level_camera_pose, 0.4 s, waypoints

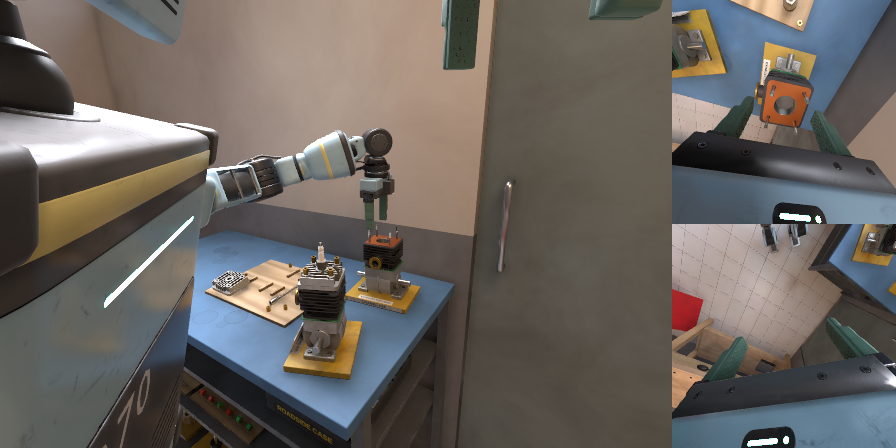R 97 -44 195, 0 100 0, -14 0 99, 110. L 101 259 858, 0 100 1, 50 -1 87, 80. Base. Camera 489, -1 30 96, 100 4 0
R524489299500600500486500599110 L525565465500600501550499587080 B500500500

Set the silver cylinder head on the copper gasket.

L497561468499600500549500587097
